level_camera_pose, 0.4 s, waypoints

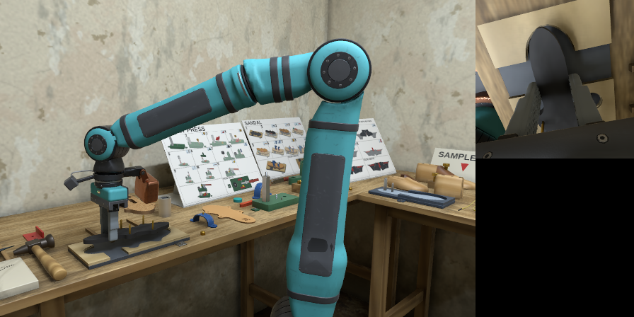R -317 338 901, -3 100 -3, -67 0 74, 33. Camera 386, 0 17 99, 100 0 0
R421584475497600497433500574033

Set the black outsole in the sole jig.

R421587476495600496433500575023
